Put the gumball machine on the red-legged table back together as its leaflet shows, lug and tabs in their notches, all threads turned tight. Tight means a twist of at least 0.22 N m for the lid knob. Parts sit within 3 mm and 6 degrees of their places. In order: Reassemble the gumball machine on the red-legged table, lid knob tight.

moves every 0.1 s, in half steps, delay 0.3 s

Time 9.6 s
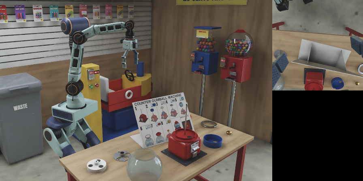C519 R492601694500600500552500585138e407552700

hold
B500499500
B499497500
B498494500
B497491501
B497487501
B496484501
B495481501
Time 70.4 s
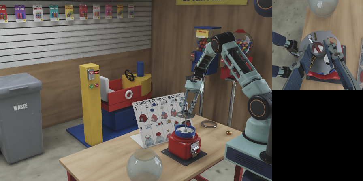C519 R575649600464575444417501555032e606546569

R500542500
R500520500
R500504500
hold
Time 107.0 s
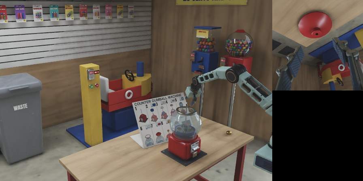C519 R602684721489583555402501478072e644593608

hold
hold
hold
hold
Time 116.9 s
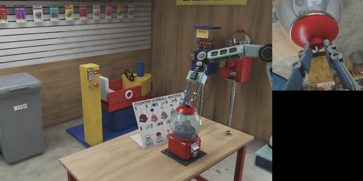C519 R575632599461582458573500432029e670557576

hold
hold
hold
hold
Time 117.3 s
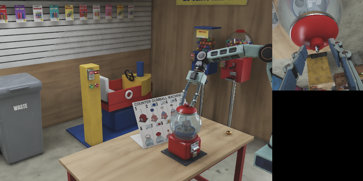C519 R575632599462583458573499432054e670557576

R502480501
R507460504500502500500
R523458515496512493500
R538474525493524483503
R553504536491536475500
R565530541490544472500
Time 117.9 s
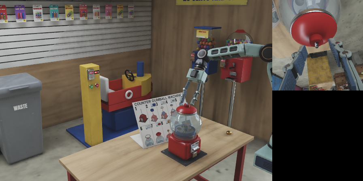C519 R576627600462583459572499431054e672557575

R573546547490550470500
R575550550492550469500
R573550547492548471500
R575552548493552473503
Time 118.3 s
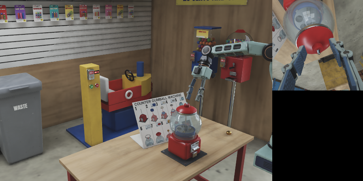C519 R589629608466587464548482414057e675555573

R573550547495552474500
R575550548495550474503
R575550548495552474500
R573552549498554476500
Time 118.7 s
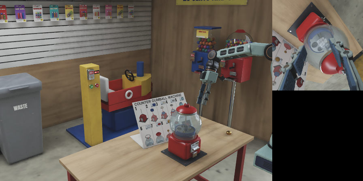C519 R605640619472591470507471405060e677555572

R572552545500552475500
R573554547500554477503
R571556547501554479500
R570558546501556479500
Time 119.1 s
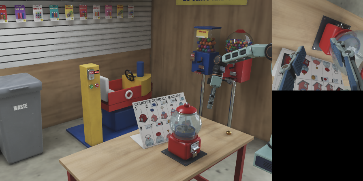C519 R620651629479595477464471411061e678555574

R568558544501554481500
R568558544504554482503
R568560544506556484500
R568562544506556484500
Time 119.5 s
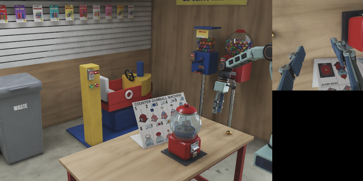C519 R634662638485598484432478430064e677556577

R565562543507556486500
R565564541507556486500e477518529
R557560536507550488500
R548552531508542490503
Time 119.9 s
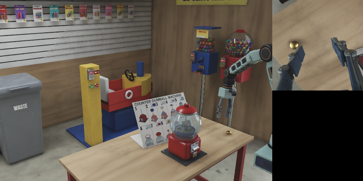C519 R648675648492599491407489464067e675559583

R535536524507532494500
R523524517505522497500
R510512508503510497500
R502502501
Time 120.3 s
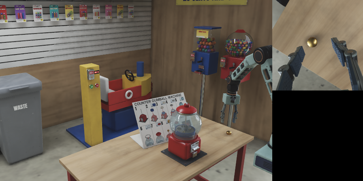C519 R662689656499600498400499504069e671563591

hold
hold
hold
hold
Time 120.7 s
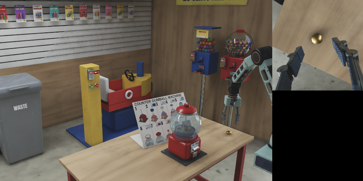C519 R664691658500600500401500511070e670564591

R500516500500498500500
R500534500
R500550500500498500500
R499556498
R499554498501498502500
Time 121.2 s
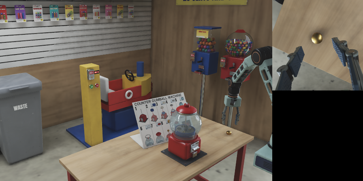C519 R664693658500600500401500510070e669565593

R500544500
R500534500
R500522500
R500512500
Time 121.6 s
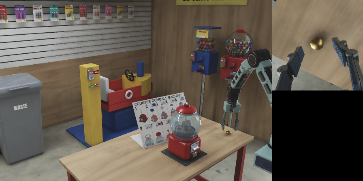C519 R664703658500600500400500509070e668569598

hold
R500500500
R500498500500500500460
R500500500500500500460
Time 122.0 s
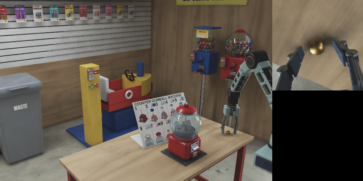C519 R664709658500600500400500509070e667571601

R500500500500500500460
R500500500500500500460
hold
hold
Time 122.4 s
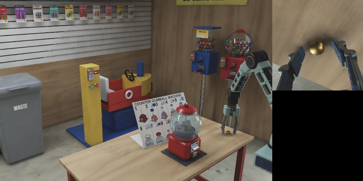C519 R664709658500600500400500509056e667571601

hold
hold
hold
hold
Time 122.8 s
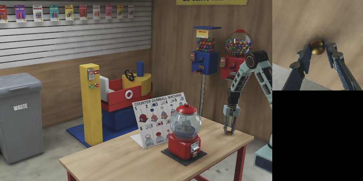C519 R664709658500600500400500509033e667571601

R498478499
R495454497
R485428491500492500500
R471416485499484498500
R454414475499472498500
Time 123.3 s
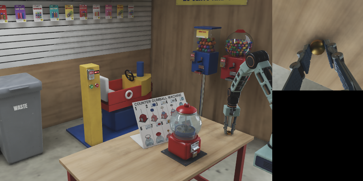C519 R664706658499600500400499509033e668569598

R439420466500462500500
R433424464500458500500
R430426463498458499500
R428424461498458499500
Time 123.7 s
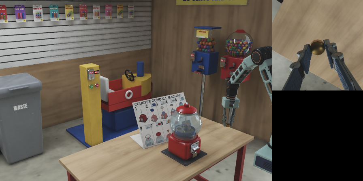C519 R656688653500600500400500493033e670561585

R430426461500458500500
R430426463501458502500
R430428463498458501500
R428426461498458501500
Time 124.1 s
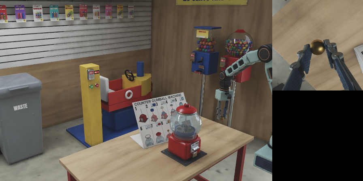C519 R641671645501600500408501462033e673556575

R428426461498458501500
R428426461500458500500
R430428463500458500500
R430428463500458500500
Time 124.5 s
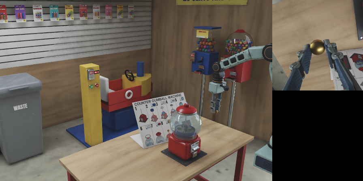C519 R626656636500600500424500435033e674555569

R430428463498458501500
R430428463498458501500
R430428463500460500500
R428428461501460502500
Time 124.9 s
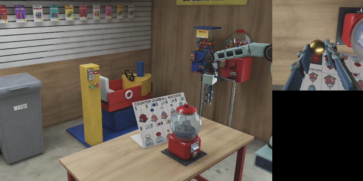C519 R610639628500600501449501414033e672555568

R425430460499460502500
R425436458498460501500
R418444456500456500500
R413464453500448500500
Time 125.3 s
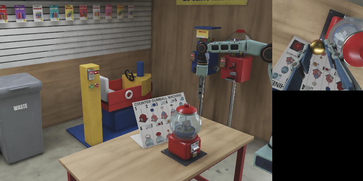C519 R595624620500600500477500403033e665557569

R415484454500444500500
R426512462501446502500
R440530468501452502500
R459532480499466502500
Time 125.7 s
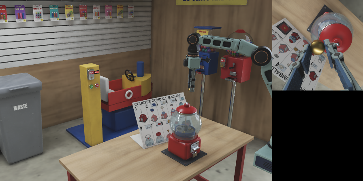C519 R580614611500600500507500400033e656561572

R476528488499478502500
R491514496500490500500
R498504499500496500500
hold
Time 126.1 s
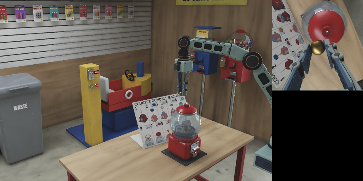C519 R566619604500600500542500409033e646567573

hold
R516502492
R530504482499500498500
R537504478498500499500
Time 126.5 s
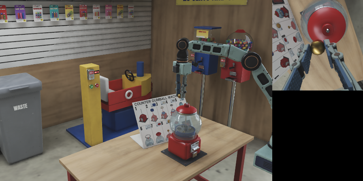C519 R565620603500600500546500411033e646567573

R532508481497500497500
R522512488
R510512491
R503514495
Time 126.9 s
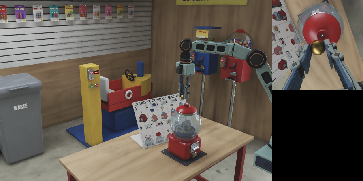C519 R572621600501600499545499411033e653562570

R501514498
R500514500
R500512500
R500508500
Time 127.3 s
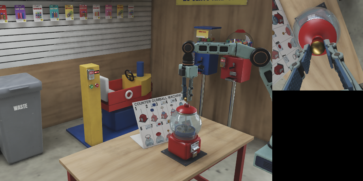C519 R574624598502600498546498411033e655561569

hold
hold
hold
R500500500
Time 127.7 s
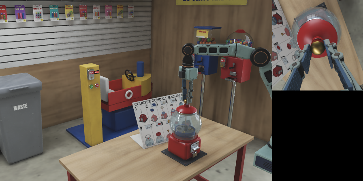C519 R574627598502600498545497411033e655561570

R500504500
R498508501
R498510501
R500500500
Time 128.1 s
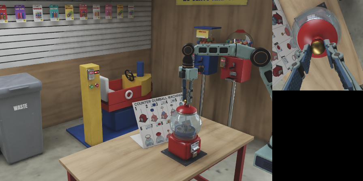C519 R574627598502600498546497411033e655561570

hold
hold
hold
hold
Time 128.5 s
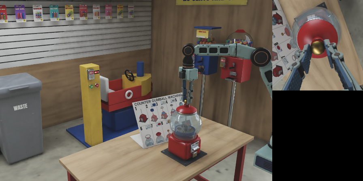C519 R574627598502600498546498411033e655561569

hold
R498500501500544500500
R498500501501590498500
R498500499501606498500
R498502499501608498500
R498502499501608498500
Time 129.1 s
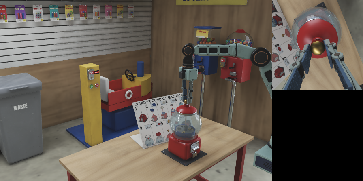C519 R574627598502600498525498403033e655561568

R498502499501610498500
R498502499501608498500
R498502499501610498500
R498502499503610497500
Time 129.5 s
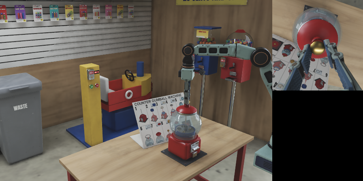C519 R574627599502600498448499415033e654561566

R498502499503610497500
R497502497501608498500
R497502497501606496500
R497502497501606496500
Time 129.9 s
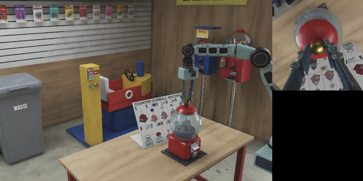C519 R574627599501600498402501480033e653561564

R495502497501608496500
R495502497501608496500
R495500497501602498500
R496500499499578498500
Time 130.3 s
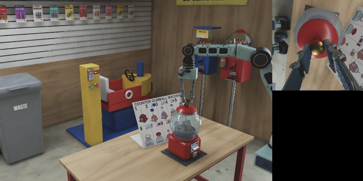C519 R574627599501600498418502557033e652561561

R496500499499550498500
R496500499500538500500
R496500499500536500500
R496502499500536500500
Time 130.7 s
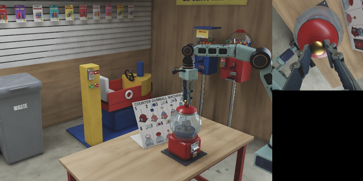C519 R574627599502600498465502594033e651561560

R496502499500534500500
R496502499500520500500
hold
hold
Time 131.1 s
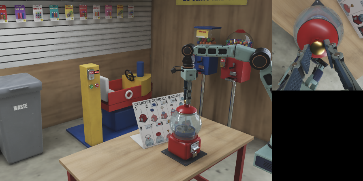C519 R574627598502600498493502600033e650562559

R498500501500500500500
hold
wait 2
R500500500500500500500
hold
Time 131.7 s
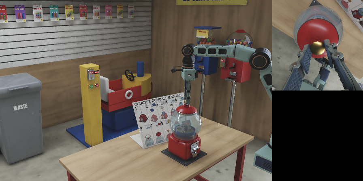C519 R574627598502600498503502600033e650562559

hold
hold
R500500500500500500511
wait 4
R498500501500470500500
